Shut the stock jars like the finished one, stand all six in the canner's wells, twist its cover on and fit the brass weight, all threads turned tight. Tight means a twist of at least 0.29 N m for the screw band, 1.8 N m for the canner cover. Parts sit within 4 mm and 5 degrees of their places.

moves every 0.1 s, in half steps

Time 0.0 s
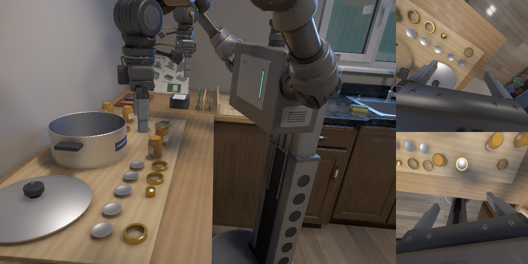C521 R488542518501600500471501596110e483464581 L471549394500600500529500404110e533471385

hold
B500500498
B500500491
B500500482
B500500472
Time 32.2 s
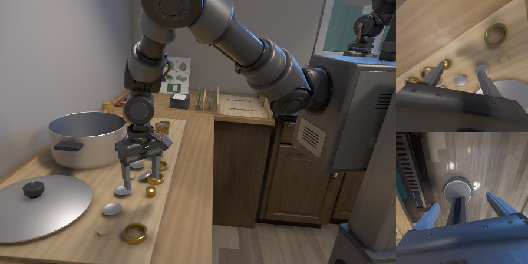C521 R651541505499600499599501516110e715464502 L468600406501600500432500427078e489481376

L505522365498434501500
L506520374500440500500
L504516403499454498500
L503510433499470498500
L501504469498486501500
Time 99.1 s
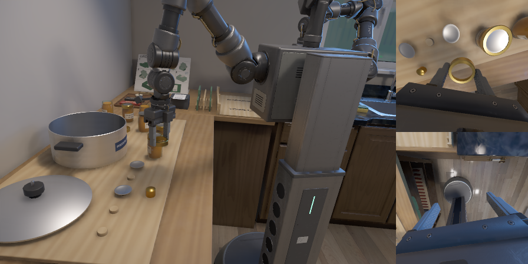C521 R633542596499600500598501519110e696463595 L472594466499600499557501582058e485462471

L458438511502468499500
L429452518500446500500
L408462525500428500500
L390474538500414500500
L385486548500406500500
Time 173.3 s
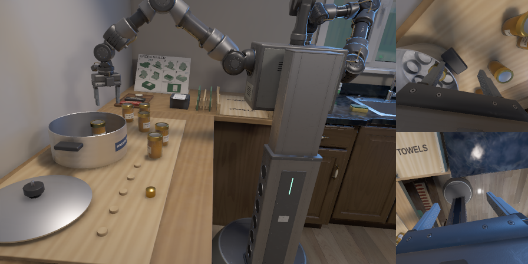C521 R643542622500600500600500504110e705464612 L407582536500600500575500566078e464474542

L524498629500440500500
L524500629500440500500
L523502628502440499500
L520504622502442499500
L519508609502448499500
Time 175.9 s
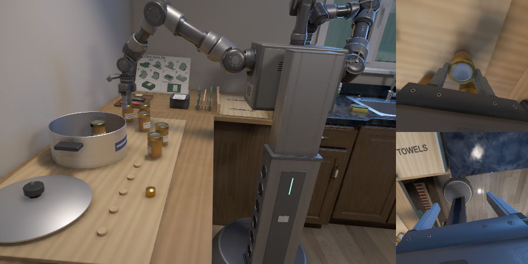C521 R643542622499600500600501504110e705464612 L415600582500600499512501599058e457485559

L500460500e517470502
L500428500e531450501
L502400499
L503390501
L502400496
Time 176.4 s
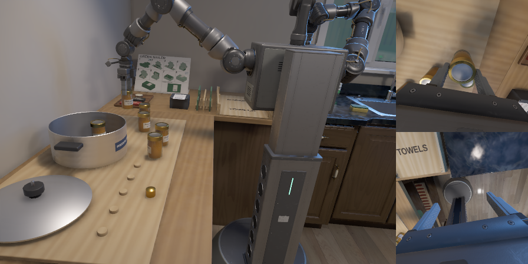C521 R643542622499600500600501504110e705464612 L415579582500600500512500599058e465473558

L499426487
L495444471500498500500
L489456442500494500500
L488460412500492500500
L490466388500490500500
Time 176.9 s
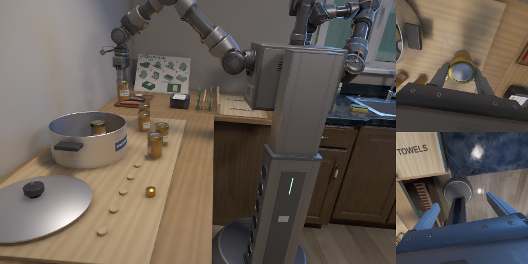C521 R642542623499600499600501504110e705464612 L413566568500600500508500600058e471465550

L494474374500490500500
L497480368500488500500
L502486367498488501500
L505488370498488501500e517492446
L512488368498488501500e517494449
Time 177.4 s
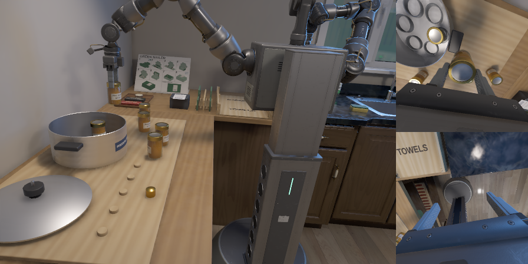C521 R642542622499600499600501504110e705464612 L413562534500600500498500600058e475462533

L517490370500488500500
L521492370500488500500
L525496379500490500500
L526500390497490499500
L523504420497492499500
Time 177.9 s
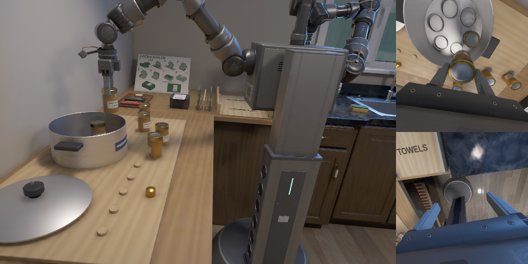C521 R643542622499600500600501504110e705464612 L419562503500600500488500599058e480462519

L514506453
L507504480500498500500
hold
L500498500
hold
hold
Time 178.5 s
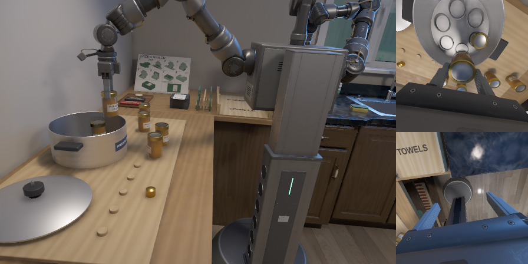C521 R643542622499600500600501504110e705464612 L420563499500600500486500599058e480463516

L503514501
L503534501
L503562501
L500582500
L500596500
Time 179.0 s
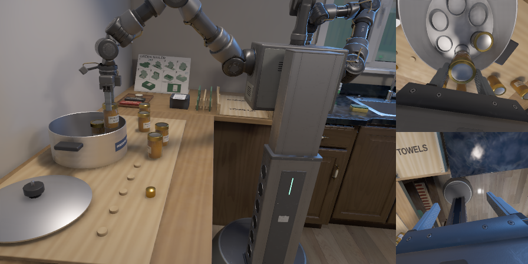C521 R643542622499600500600501504110e705464612 L420575499500600500486500599058e476469513

L500596500
L503578501
L503558501
L503540501
L503534501
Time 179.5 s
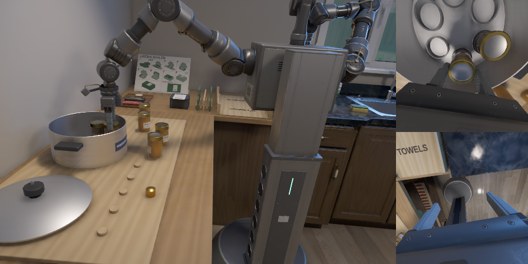C521 R643542622499600500600501504110e705464612 L420595499500600500486500599058e469480510

L502524499
L500518500
L500508500
hold
hold
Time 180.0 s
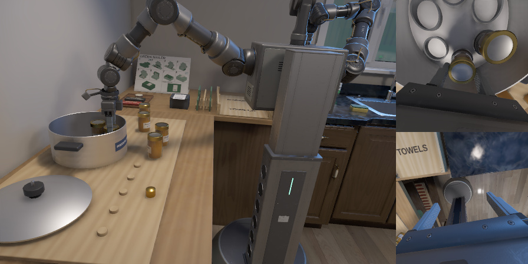C521 R643542622499600500600501504110e705464612 L420599499500600500486500599058e467483509

hold
L501498502
L501498502500500500510
hold
hold
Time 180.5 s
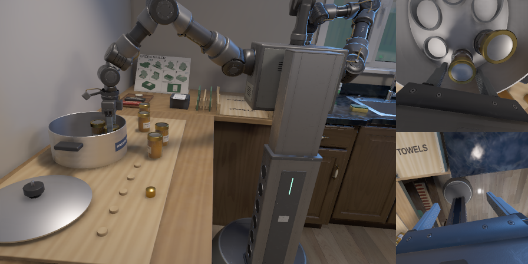C521 R643542622499600500600501504110e705464612 L420598499500600500486500599068e467483509

hold
L502498499
L502484499
L500464500
L500438500
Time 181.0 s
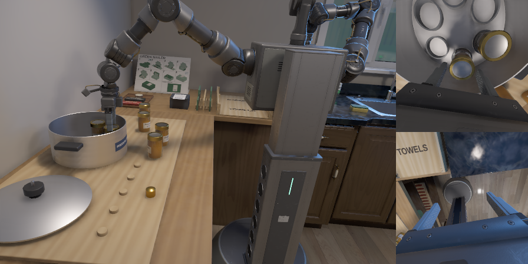C521 R642542622499600500600501504110e705464612 L420594499500600500486500599068e469480510

L502424503
L505436520500504500500
L508458546500506500510
L513482583500510500500
L519494612500514500500
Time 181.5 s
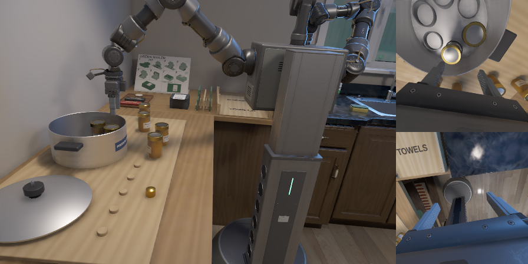C521 R643542622499600500600501504110e705464612 L422582511500600499492501600078e474470516

L524500629502516499500
L524498634502516499500
L523498632500516500500
L524500634500516500500
L523500635502516499500
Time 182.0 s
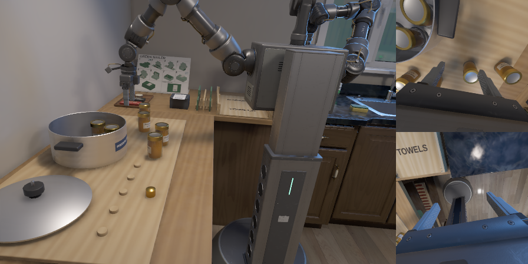C521 R643542622499600500600501504110e705464612 L429582545500600499506501600078e473465530

L523500635502518499500e491496568
L523500635502518499500
L523502632500516500500
L523504628500516500500
L521508615502514499500
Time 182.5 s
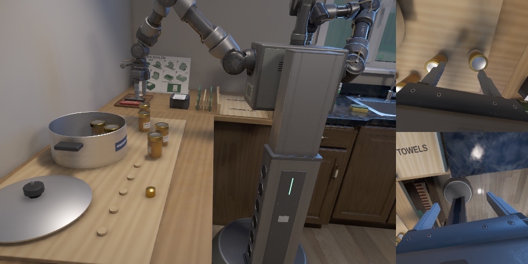C521 R643542622499600500600501504110e705464612 L434582579500600499521501598078e470466548

L514510584502510499500
L510512552503506501500
L504508523
hold
L500498500500500500500
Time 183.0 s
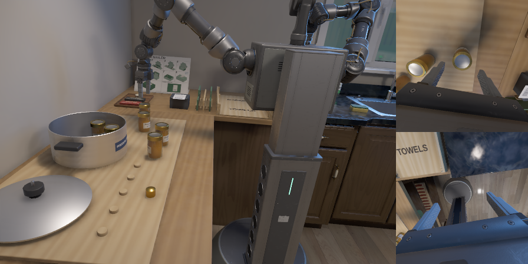C521 R643542622499600500600501504110e705464612 L436584589500600500525500597078e468468555

hold
hold
L500512500
L499526498
L499546498e479528512
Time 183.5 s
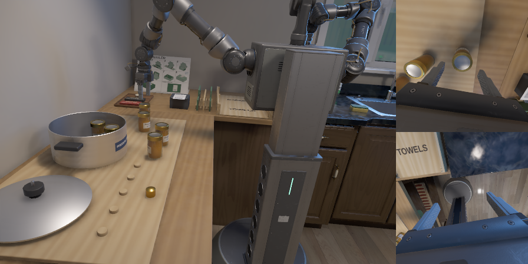C521 R643542622499600500600501504110e705464612 L436588589500600500525500597078e467470556

L500558500e474536515
L500556500e473538513
L500546500e477534509
L500530500e487522505
L502516499502500499468
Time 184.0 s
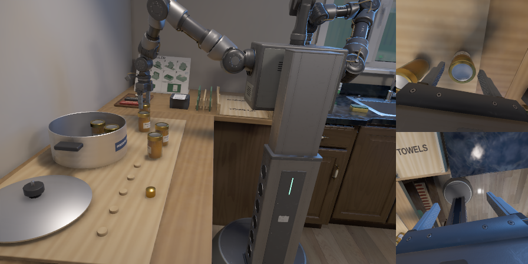C521 R643542622499600499600501504110e705464612 L436599589500600499525501597078e461478559

L503506501
hold
L500500500
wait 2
L500498500
L499482498
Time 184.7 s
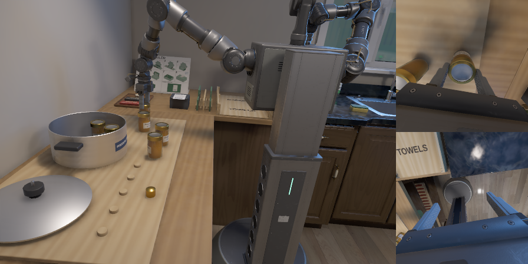C521 R643542622499600500600501504110e705464612 L436600589500600500525500597058e461479558

L499462498
L496432493500502500500
L491408484
R503500498 L480398470501504502500
L471404454498506501500
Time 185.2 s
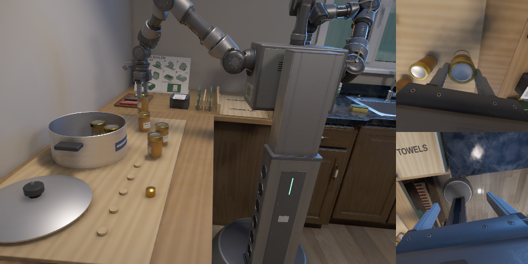C521 R643542622499600499600501504110e705464612 L434585587501600500526500597058e469468553

L460416435498508501500
L448426419500508500500e531466466
L446440402500510500500
L445450389500512500500
L452464382500512500500
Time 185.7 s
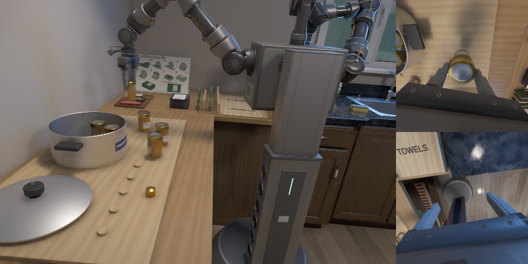C521 R642542622499600499600501504110e705464612 L423566567501600500533500594058e476460544

L456474376499512503500
L462484371499512503500
L470488369498512501500
L481492368498512501500
L487494366498514501500
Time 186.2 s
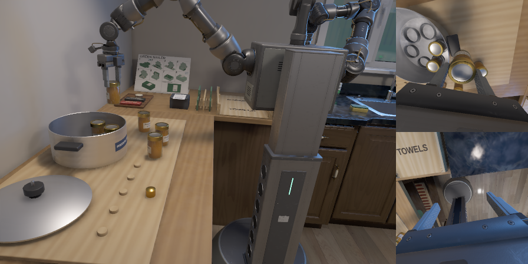C521 R642542622499600499600501504110e705464612 L412561534500600500544500590058e476462531

L498496365500514500500
L507496364500512500500
L516498368500512500500
L521498370498512501500
L527500376498512501500
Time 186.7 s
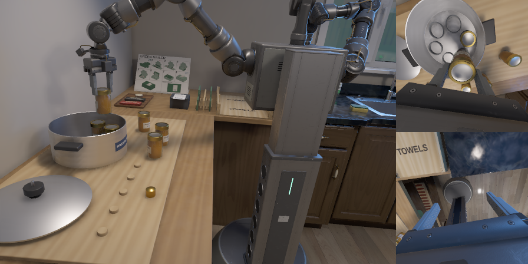C521 R642542622499600499600501504110e705464612 L414561496500600500555500584058e477466517

L529502391498512501500
L524506421
L518508451500504500500
L509504479
L501500495
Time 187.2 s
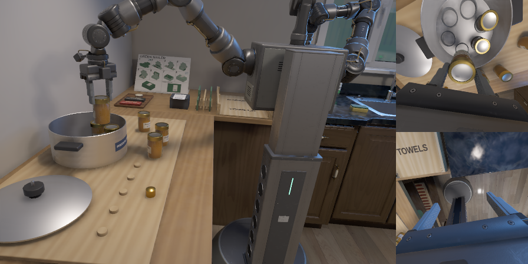C521 R643542622499600500600501504110e705464612 L419563478500600500560500580058e478469509

hold
hold
hold
hold
L503514501
L504534502
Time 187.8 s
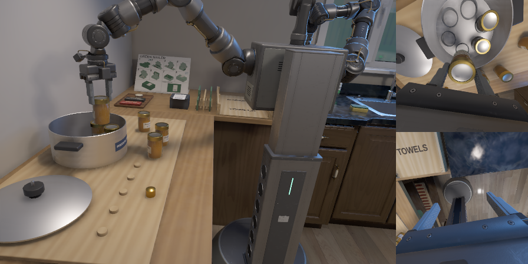C521 R643542622499600500600501504110e705464612 L419563478500600500560500580058e478469509

L504562502
L501580502
L501594502
L500596500
L500578500
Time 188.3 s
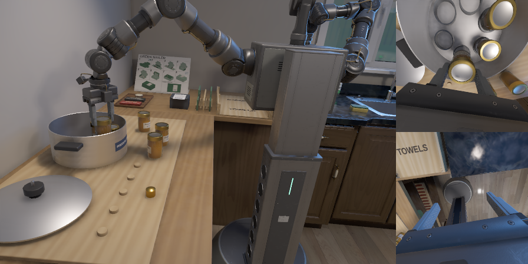C521 R642542622499600500600501504110e705464612 L419583478500600500560500580058e472480504

L501558502
L503542501
L503532501
L502524499
L500516500
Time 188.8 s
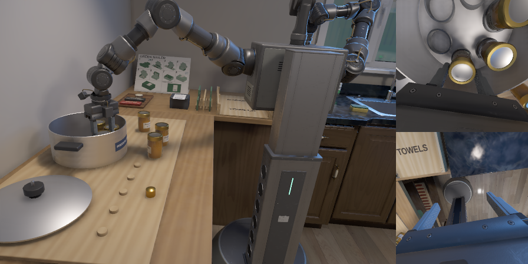C521 R643542622499600500600501504110e705464612 L419597478500600500560500580058e468488502

L500508500
hold
L503500501
hold
hold
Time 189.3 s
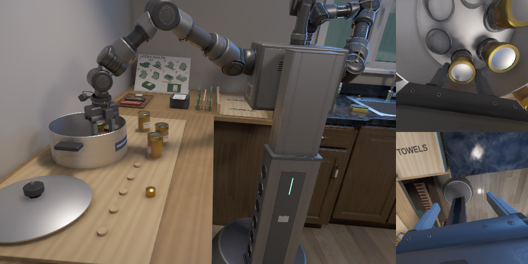C521 R643542622499600500600501504110e705464612 L419599478500600500560500580058e468488502

L500498500
L500498500500500500510
hold
hold
hold
L502496499
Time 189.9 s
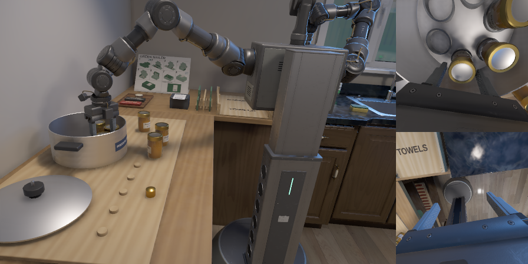C521 R643542622499600500600501504110e705464612 L419598478500600500560500580068e468488502

L502484499
L500464500
L501440502
L500424504
L496434521
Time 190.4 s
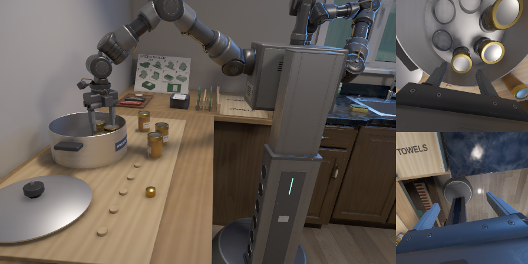C521 R643542622499600500600501504110e705464612 L419587478500600500560500580068e471481504

L491458544500500500510
L487482581500498500500
L484494611500496500500
L488500632499496498500
L496498636500496500500
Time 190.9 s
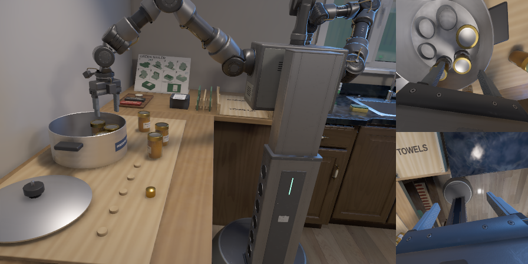C521 R642542622500600500600500504110e705464612 L416582504500600499558501581078e471473516

L506498633500496500500
L515498633
L526500633502496499500
L537500631
L548498627502496499500
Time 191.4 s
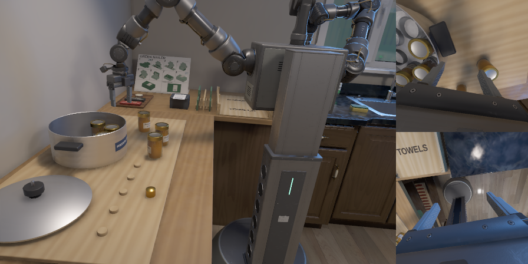C521 R642542622500600500600500504110e705464612 L422582538500600499555501583078e470468530

L560498620500496500500
L572498613500496500500
L584498609502496499500
L590500600502496499500
L600502592502496499500e509488523
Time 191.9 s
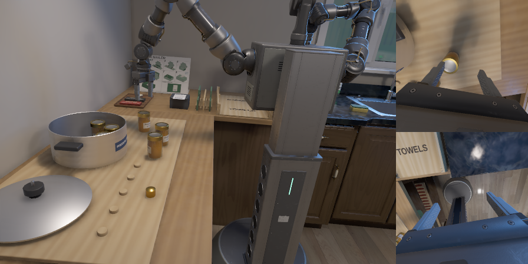C521 R643542622499600500600501504110e705464612 L443582566500600499552501585078e474462540

L605504582e494506494
L611502576502496499500e478526478
L607504565e478524499
L598506554500498500500
L576510539499498498500
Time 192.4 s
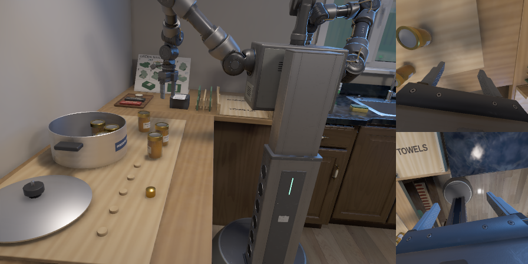C521 R643542622500600500600501504110e705464612 L467583582500600500550500586078e471465542

L550510526
L523508512
L508504502
hold
hold
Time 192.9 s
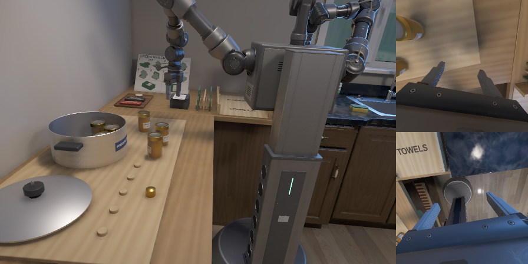C521 R643542622499600500600501504110e705464612 L474584586500600499550500587078e470466547

B499500499
B492500493
B478500483
B462501472
L501496490 B450501464
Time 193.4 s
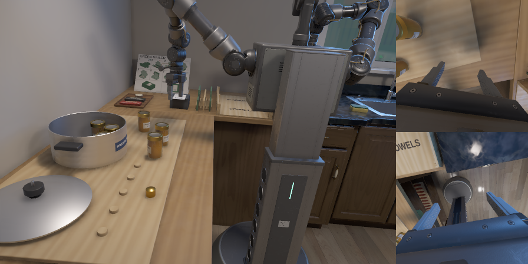C521 R648542610499600499600500498110e709464599 L477585584501600499555501583078e471466545

L503496489503500501500 B443502459
R502498492 L501498495 B441502457
B445502459
B454501466
B467501475
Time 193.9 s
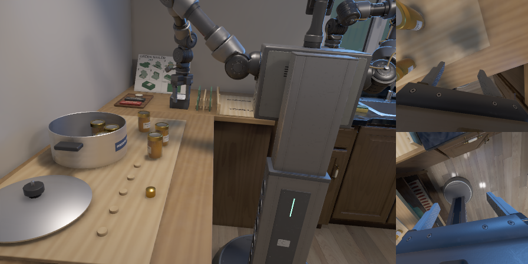C521 R658542574499600500599501484110e717464555 L485584573500600500566500575078e473466536

B483500487
R499502510 L499502505 B490500502
B484500519
B468499536
L495498487 B454498553
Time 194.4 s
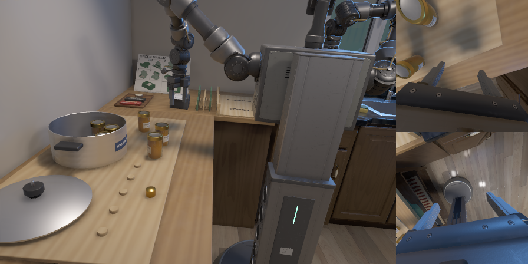C521 R652543570499600498599501489110e714464547 L480585558500600498562501578078e470466522

R493492476 B443497564
B439496567
B441496565
B449497557
L505500513498498501500 B461498542
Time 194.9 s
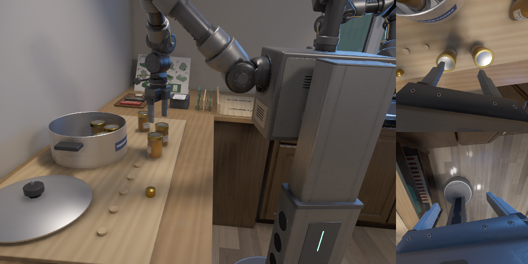C521 R632541547500600500600500510110e696464542 L466584500501600501544499590078e465466462

B476499526
B490499512
R500500504 L500500507
hold
hold
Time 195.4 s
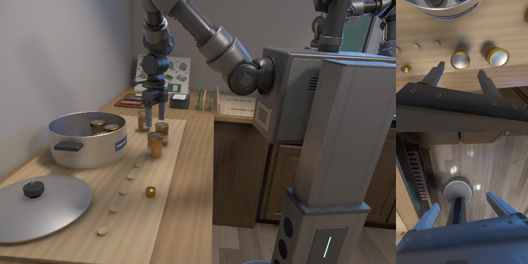C521 R629542544500600499599501515110e692464540 L465584490500600500539500592078e466466449

L501500497500502500500
hold
hold
L501500502
hold
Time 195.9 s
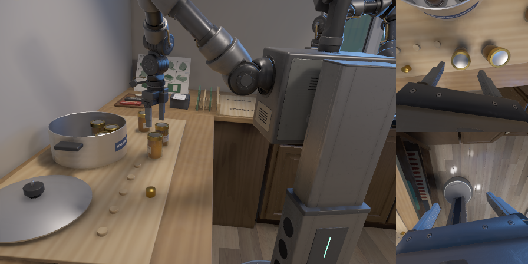C521 R629542543499600500599501515110e693464540 L465584489500600500540500592078e466466449

hold
L500512496 B500500500
L499526494
L497546495
L496558498
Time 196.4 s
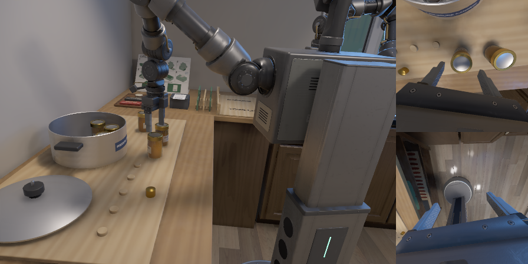C521 R629542543499600500599501515110e693464540 L465591488500600500540500592078e462470451

L499556498
L500544500
L502530499
L500518500500500500468
hold
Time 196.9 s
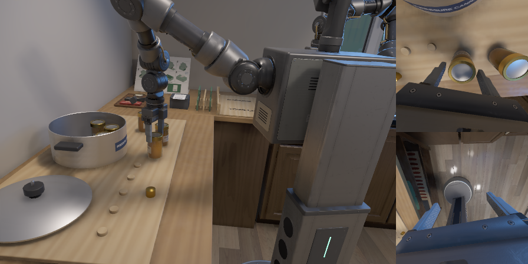C521 R629542543499600500599501515110e693464540 L465600488501600500540500592065e455479453

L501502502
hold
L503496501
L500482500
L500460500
